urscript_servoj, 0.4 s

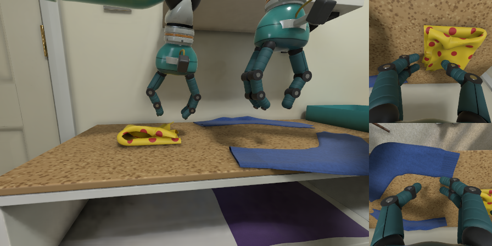R joints 114 82 -64 119 104 -95 -26, 455 -221 881, 0 0 -100, -2 100 0, 36, tips 0 -27 146, 12 26 146, -12 26 147. L joints 126 30 -75 79 80 -93 -14, 579 -44 851, 25 7 -96, -1 100 7, 44, tips 0 31 146, 12 -30 147, -12 -30 147. Torso joints 321. Base. Camera 180 -14 897, 97 -14 -19, -15 -99 0
servoj([1.9939, 1.4267, -1.1240, 2.0719, 1.8167, -1.6620, -0.4565]) # right
rq_move(182) # right
set_thumb([0.000, -0.027, 0.146]) # right
set_index([0.012, 0.026, 0.146]) # right
set_middle([-0.012, 0.026, 0.147]) # right
servoj([2.1922, 0.5310, -1.3022, 1.3807, 1.4007, -1.6304, -0.2488]) # left
rq_move(167) # left
set_thumb([0.000, 0.031, 0.146]) # left
set_index([0.012, -0.030, 0.147]) # left
set_middle([-0.012, -0.030, 0.147]) # left
set_torso([0.321])
set_base([0.000, 0.000, 0.0000])

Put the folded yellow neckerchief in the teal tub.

rq_move(181) # right
set_index([0.012, 0.026, 0.147]) # right
set_middle([-0.012, 0.027, 0.147]) # right
servoj([2.1773, 0.6303, -1.2617, 1.5445, 1.3942, -1.6093, -0.1812]) # left
rq_move(165) # left
set_thumb([0.000, 0.032, 0.146]) # left
set_middle([-0.012, -0.031, 0.147]) # left
